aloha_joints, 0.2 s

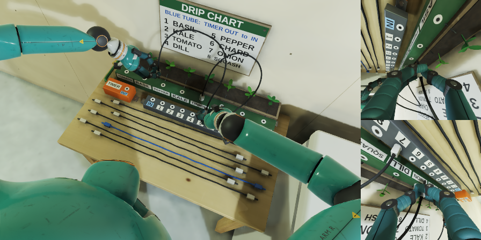R joints 73 56 -84 108 40 -40 -49, 529 -91 844, 53 39 -76, -71 69 -15, 0, tips 0 -7 144, 12 -4 142, -12 14 147. L joints 77 58 -84 81 -64 30 41, 599 144 873, 35 -59 -73, 91 40 12, 0, tips 0 9 144, 12 5 141, -12 -13 147. Torso joints 481. Base. Camera 91 -140 1567, 45 15 -88, 38 -92 3
[1.343, 1.013, -1.462, 1.413, -1.114, 0.521, 0.721, 0.00, 0.000, 0.009, 0.144, 0.012, 0.005, 0.141, -0.012, -0.013, 0.147, 1.270, 0.977, -1.462, 1.876, 0.691, -0.697, -0.851, 0.00, 0.000, -0.007, 0.144, 0.012, -0.004, 0.142, -0.012, 0.014, 0.147, 0.481, 0.000, 0.000, 0.000]

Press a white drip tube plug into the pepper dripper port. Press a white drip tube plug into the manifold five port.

[1.275, 0.965, -1.462, 1.372, -1.159, 0.419, 0.663, 0.00, 0.000, -0.017, 0.128, 0.012, 0.015, 0.134, -0.012, 0.019, 0.129, 1.159, 0.918, -1.435, 1.810, 0.486, -0.669, -0.798, 0.00, 0.000, 0.019, 0.128, 0.012, -0.017, 0.134, -0.012, -0.017, 0.130, 0.481, 0.000, 0.000, 0.000]
